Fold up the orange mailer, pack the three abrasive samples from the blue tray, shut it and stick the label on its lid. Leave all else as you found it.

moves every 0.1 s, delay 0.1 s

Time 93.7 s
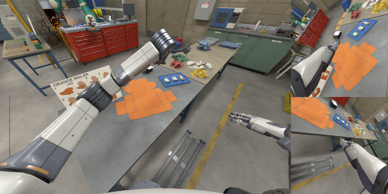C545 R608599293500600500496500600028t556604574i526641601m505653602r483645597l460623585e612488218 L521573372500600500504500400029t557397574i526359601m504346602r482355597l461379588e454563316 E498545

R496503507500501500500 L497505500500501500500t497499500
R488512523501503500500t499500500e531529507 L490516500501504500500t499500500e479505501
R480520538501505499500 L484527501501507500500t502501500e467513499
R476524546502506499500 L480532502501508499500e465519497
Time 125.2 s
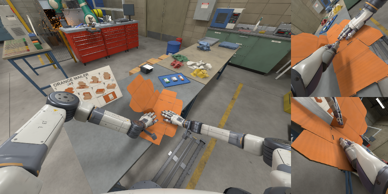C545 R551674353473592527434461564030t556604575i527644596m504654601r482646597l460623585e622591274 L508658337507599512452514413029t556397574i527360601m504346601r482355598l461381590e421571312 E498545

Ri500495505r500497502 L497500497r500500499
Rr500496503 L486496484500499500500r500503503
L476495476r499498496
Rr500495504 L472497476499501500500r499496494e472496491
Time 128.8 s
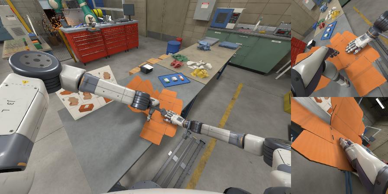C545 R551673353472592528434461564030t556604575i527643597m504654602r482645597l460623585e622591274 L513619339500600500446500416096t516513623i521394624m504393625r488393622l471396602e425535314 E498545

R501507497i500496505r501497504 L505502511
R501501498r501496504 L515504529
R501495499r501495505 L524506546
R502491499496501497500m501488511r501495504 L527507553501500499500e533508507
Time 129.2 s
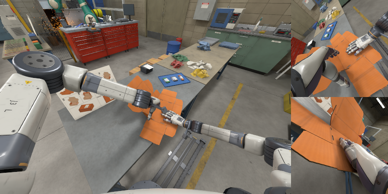C545 R551673353473592527434462565029t556604575i527643598m504652603r483644599l460623585e623590274 L516619343500600500446500416096t515513623i521394624m504393625r488393622l473398604e427536315 E498545

R506489497i500497503r500499501 L528507552e535510506
R513488495i500502498r499503496 L527506551
R520489493498500497500i500504496r499505495 L523511543
R525490492497500497500i500504495m499498502 L516520532501500499500
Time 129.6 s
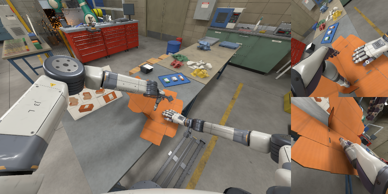C545 R553669351475594525434465566022t556604575i527639602m505643612r483642601l460623585e626585274 L526622363500600501446501416096t515513623i521394624m504393625r488393622l473398604e441540317 E498545

R523493492i500502497m499508493e508483500 L510530519e515535501
R514496495i500500499m499510492 L504538509e508539500
Ri500499500m500510491 L500541503e502543498
Ri500499500m500506494 L499542500e501546496
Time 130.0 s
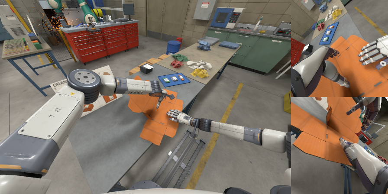C545 R562666348478595522433469567026t556604575i527641600m504648608r482645597l460623585e630577272 L531632372501600501445501416096t515513623i521394624m504393625r488393622l473398604e448553317 E498545

Ri500503496 L499542500501500500500e501548493
L500540500e502546490
L500534500e503540490
L500527500e503533490
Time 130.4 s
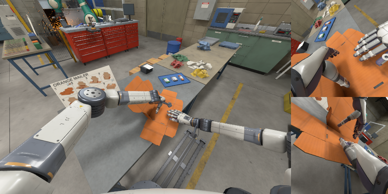C545 R562666348478595522433469567028t556604575i526640602m504653602r482645597l460623585e630577273 L531649372501600501445502416096t515513623i521394624m504393625r488393622l473398604e449571315 E498545

R503497496 L500520500e503525492
R511492488 L500516500e503519493
R518489479 L500513499e502513494
R521490472501501502500 L499508499
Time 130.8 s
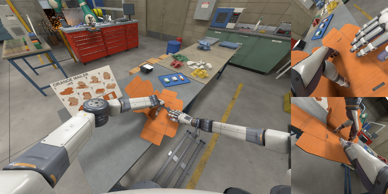C545 R562665347478595522433469567028t556604575i526640601m504653602r482645597l460623585e631576271 L531657372501600502445502416096t515513623i521394624m504393625r488393622l473398604e450581311 E498545

R517496470503502503500
R512502471504502504500 Lm500500501
R508505474504502503500 Lt501499500
R506506475504503504500e504508469
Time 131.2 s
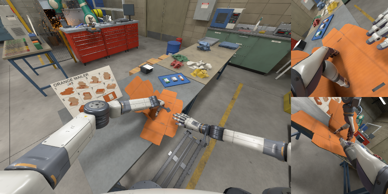C545 R570662336476593526435464567028t556604575i526641601m504653602r482645597l460623585e636576257 L531658373501600503445503416096t515513623i521394624m504394625r488393622l473398604e450583311 E498545

R507508472504503504500e503505470
R508509467506504505500e503502470 Lt501498501
R509510461507504506500e503499471
R511512455508506507500
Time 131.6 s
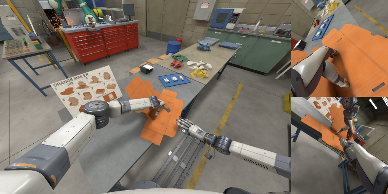C545 R572664326472591532439458567028t556604575i526641601m504653602r482645597l460623585e638578245 L532658373502600503445503416096t515513622i521394624m504394625r488393622l473398604e450583311 E498545

R511513452508506507500
R508510464506504505500
R504506483 Lt501498500
Lm500500501
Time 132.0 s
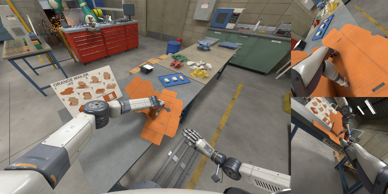C545 R576668307467583545449444566028t556604575i526641601m504653602r482645597l460623585e638577235 L531658373501600503445503416096t515513623i521394624m504394625r488393622l473398604e450583311 E498545

R499502501499500500500
hold
Lt501497501
hold
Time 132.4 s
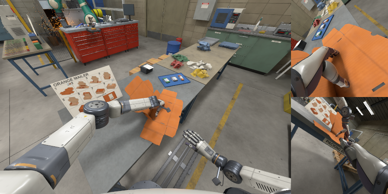C545 R576668307467583545450444566028t556604575i526641601m504653602r482645597l460623585e638577235 L532658373502600503445504416096t515513622i521394624m504393625r488393622l473398604e450583311 E498545

Lt502496501
Lt502495501
hold
hold
hold
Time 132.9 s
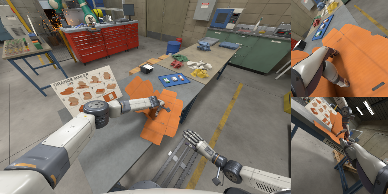C545 R576668307467583545450444566028t556604575i526641601m504653602r482645597l460623585e638577235 L531658373501600503445503417096t515512623i521394624m504393625r488393622l473398603e450583311 E498545

hold
R499516504 Lm500502500
R496531508
R493538510
R492534513
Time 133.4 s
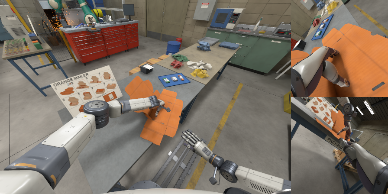C545 R575674308466583545450444566028t556604575i526641601m504653602r482645597l460623585e636583234 L531658373501600503445503417096t515511623i521394624m504393625r488393622l473398603e450582311 E498545

R487525518 Lm499503501
R482513524
R482500524 Lm499503502
R487492520499500500500
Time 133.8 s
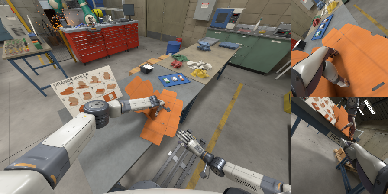C545 R569684315466583545450444566028t556604575i526641601m504653602r482645597l460623585e630595237 L531658373501600502445503417096t515511623i521394624m504393625r488393622l473397603e450582311 E498545

R494485515499500499500 Lm500503502
R499481511498500499500
R502478510497500498500m500501498 Lm500503501
R502477512495500497500m500501498
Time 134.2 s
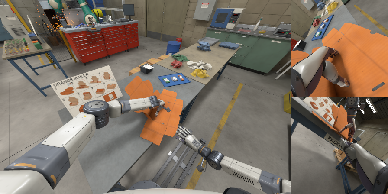C545 R567679320467584544449446567027t556604575i526641601m505652604r482645597l460623585e630594238 L531657373501600503445503417096t515511623i521394624m504393626r488393622l473397603e450582311 E498545

R502476514494500495500m499503497
R501476515493499495500m499505495 Lt501497500
R500477513492498494500m498505494
R499476514492497494500i501504495m499507492 Lt501497501
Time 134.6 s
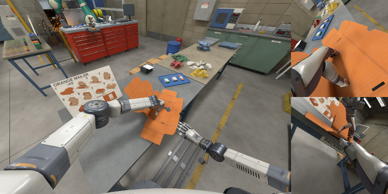C545 R568669324473590535445456571026t556604575i526640602m505649607r482645597l460623585e634588240 L532657373501600503445503417096t516511623i521394624m504393625r488393622l472397603e450582312 E498545

R496476513491497493500i501505494m499507491 Lt501497501
R493476512491497493500i501505493m499507492
R488477511490498492500i500505492m500509488 Lm501503501
R484478511490499492500i500506491m500508489
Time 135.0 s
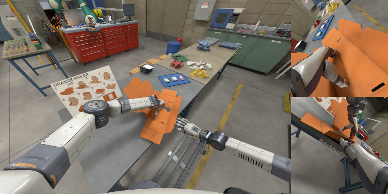C545 R567661327482596522438472573026t556604575i527639603m504650607r482645597l460623585e636582244 L531657374501600503445503416096t515512622i521394624m503394625r488393622l472397603e450582312 E498545

R481481511490500492500i500507490 Lm502503501
R479484511490500492500i500506490m500508488
R477488512491500492500i501505491
R477494511491500492500i500500497m501506490 Lt504497501
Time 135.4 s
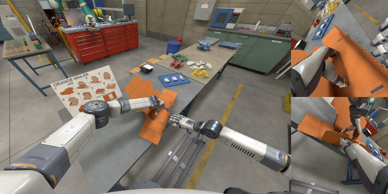C545 R562655329492599509436488576029t556604575i526643598m503653604r482645597l460623585e634587248 L531657373501600503445503416096t513511622i521394624m503394625r488393622l472397603e450582311 E498545

R477500512492500493500i501501497m502505493
R478505511492499494500i500499502m503504494 Lt505497500
R485506508495499496500i500498504m504503495 Lm502503501
R494504503498500499500m504503496 Lt506497500
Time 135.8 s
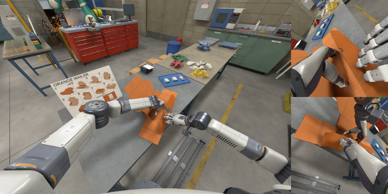C545 R553654333502600497436504577032t556604575i527645594m502656597r482645597l460623585e626596258 L531658373501600503445503416096t513511622i521394624m504394625r488393622l472397603e450582311 E498545

R509501493504503503500m505503497 Lt505497501
R520500485509507507500i500500501m505502498
R525503480511510508500i500501500 Lt505497501
R524510479510512507500m502500501 Lt505497501
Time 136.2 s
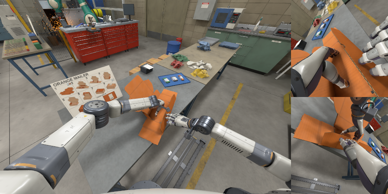C545 R557653330497600505442494581032t556604575i526643597m505658595r482645597l460623585e629594252 L531657373501600503445503416096t515511622i521394624m504394625r488393622l472397603e450582311 E498545

R520517479507514505500m501500502 Lm502502502
R515521479504515503500m500499502
R505519478501515501500m498496506
R496514475500514500500m498496506
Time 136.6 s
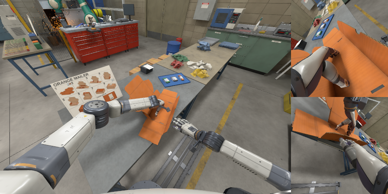C545 R563658323492599515456483588032t556604575i527643597m507658596r482645597l460623585e632592236 L531657373501600503445503416096t516511622i521394624m504394626r488393622l472397603e450582311 E498545

R488508473499513499500
R484503472498513499500m499498502 Lm501502500
R482501472498513499500
R482501474498512499500
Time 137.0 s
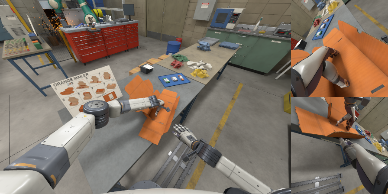C545 R560661312495599515474484595030t556604575i526643597m505654602r482645597l460623585e623602221 L531657373501600503445503416096t516511622i521394624m504394626r488393622l472397603e450582311 E498545

R488501483 Lt503498501
R496501494499503500500
hold
hold
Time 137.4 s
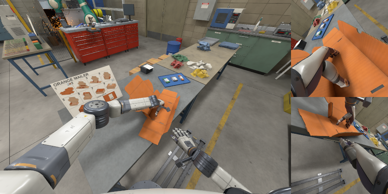C545 R555661305498599514485486598030t556604575i527643597m504653602r482645597l460623585e615608212 L531657373501600503445503416096t516511623i521394624m504394625r488393622l472397603e450582311 E498545

R500501501
hold
hold
hold
Lt503498500m502501501
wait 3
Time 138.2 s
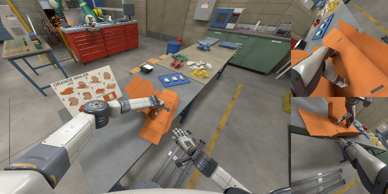C545 R555662305498599514485486598030t556604575i527643597m504653602r482645597l460623585e614608212 L531657373501600503445503416096t516511623i521394624m504394625r488393622l472397603e450582311 E498545

R492502501500503500500
R484504502500506500500
R477504502500508500500 Lt502498501
R477503503500508500500
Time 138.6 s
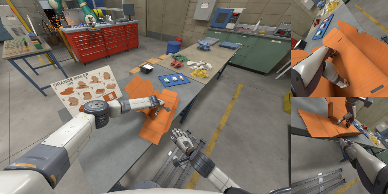C545 R552662305498599514488486598030t556604575i527643597m504653602r482645597l460623585e610612211 L531657373501600503445503416096t516511622i521394624m504394625r488393622l472397603e450582311 E498545

R478500504500506500500
R479498505500504500500
R480496505 Lt502498500
R479495506i501501499e482512510
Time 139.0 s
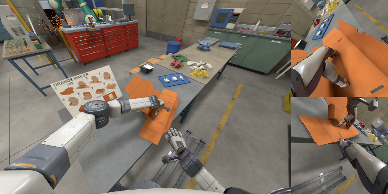C545 R543662306500599514497486599030t556604575i526643597m504653602r482645597l460623585e597621210 L531657373501600503446503416096t516511623i521394624m504394625r488393622l472397603e450582311 E498545

R479494507500501500500
R480494509500502500500i502500500
R480494509500503500500i502498501
R480495511500504500500i502498501
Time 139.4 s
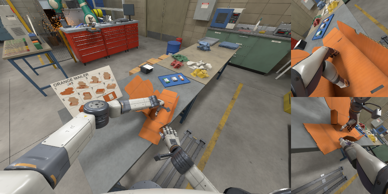C545 R535660308500599514499486599029t556604575i525643598m504653602r482645597l460623585e588626213 L531658373501600503446503416096t515511622i521394624m504394625r488393622l472397603e450582311 E498545

R481496513500506500500i501502497m502501500
R483496516500508500500i500502497
R486497518499509500500i500502498m502502498e475511521
R487498519499510500500m502502497e483509529
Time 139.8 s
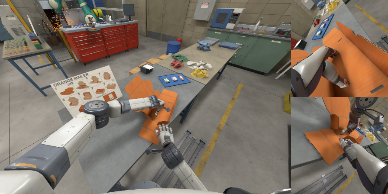C545 R528658312501599514507486599029t556604575i527643597m504652604r482645597l460623585e576631217 L531658373501600503446503416096t515510622i521394624m504393625r488393622l472397603e450582311 E498545

R490500521500511500500e489508533
R491501522500511500500m501503495e489506532
R493502523500510500500m501504494e490504533
R494503523499510500500m500500499e492502534
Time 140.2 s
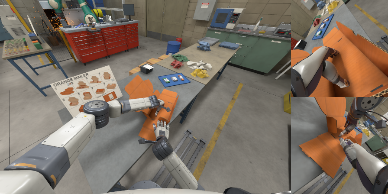C545 R523657320503599514522486596029t556604575i527644596m505651605r482645598l460623585e570634229 L531657373501600503446503416096t516510622i521394624m504393625r488393622l472397603e450582311 E498545

R497504523499510500500m499500500e495501533
R498505523500509500500m499499500e497500533 Lm501502500
R500506523500508500500m499504495r500501499e500498531
R501508523500507500500r500501499e502497530
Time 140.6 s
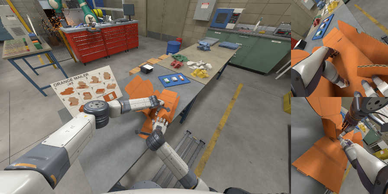C545 R521658328505599513535486593028t556604575i527644596m505649607r483644598l460623585e568635242 L531658373501600503446503416096t516510622i521394624m504393625r488393622l472397603e450582311 E498545

R502508523499506500500e504495529
R503509521499505500500r499501499e505495527 Lt503498500
R503506514r499501498e505496517
R501503504500501501500r499499500 Lm502502501
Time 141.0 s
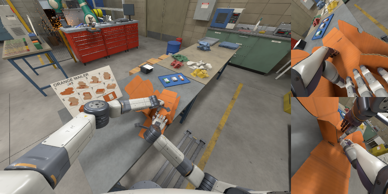C545 R521661337507599513543486589028t556604575i527644596m504650606r483646597l460623585e569633253 L531658373501600502445502416096t515510622i521394624m504393625r488393622l472397603e450582311 E498545

R498497486500499501500r500499501 Lt503498501
R496492471500498501500m500499500 Lm502503502
R496491461500497500500m500503496r500499501
R497493460500496500500m500504495
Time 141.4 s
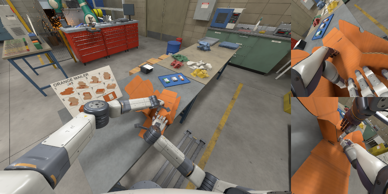C545 R521660333506599513543486589028t556604575i527644596m504650607r483645597l460623585e570633251 L531658373501600503445503416096t516511622i521394624m504394625r488393622l472397603e450582311 E498545

R504498462499496500500
R510501464499495500500
R515501469498492500500 Lm502502501
R515499473497488501500
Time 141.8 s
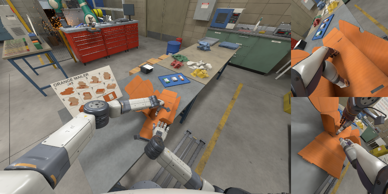C545 R522658317506599513538486592028t556604575i527644596m504650606r482644598l460623585e576633240 L531658373501600503445503416096t516511622i521394624m504394625r488393622l472397603e450583311 E498545

R514495478496485501500m500499500
R511492480495483501500m500503496
R509490481495482501500
R509490481495481501500
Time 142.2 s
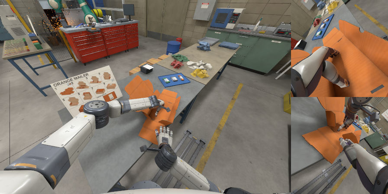C545 R526657308503599511523489597027t556604575i527644596m504649608r482644598l460623585e590629234 L531658373501600503445503416096t516511622i521394624m504394626r488393622l472397603e450583311 E498545

R512492482496481501500
R515495483498481501500
R518499484500481501500
R519502485501481501500 Lm501502500
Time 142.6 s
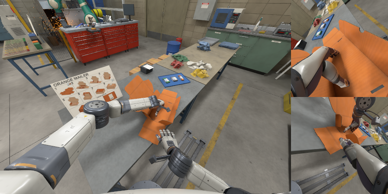C545 R531653299500600505494495600028t556604575i527644596m504650606r482644598l460623585e605621232 L531658373501600503445503416096t516511622i521394624m504394626r488393622l472397603e450583311 E498545

R520503485502481501500
R521503485502481501500
R521503485502481501500
R521504486502481501500
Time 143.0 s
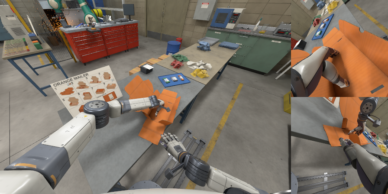C545 R538654293497600508468492594028t556604575i527644596m504650606r482644598l460623585e623604231 L531658373501600503445503416096t516511622i521394624m504394625r488393622l472397603e450582311 E498545

R519506487504482503500
R516509489506484505500
R512512492508485507500 Lm502502501
R509515493510486508500m500499500
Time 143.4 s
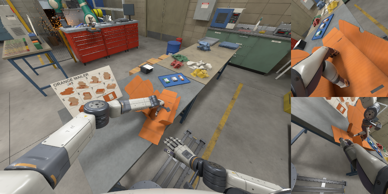C545 R545656287492599512446485583028t556604575i527644596m504650606r482644598l460623585e635585231 L531658373501600503445503416096t516511622i521394624m504394625r488393622l472397603e450582311 E498545

R507516494511486509500m500503496
R506516493510487508500m500504495 Lm502502502
R506511495506491505500e493505474
R504506497e497502488
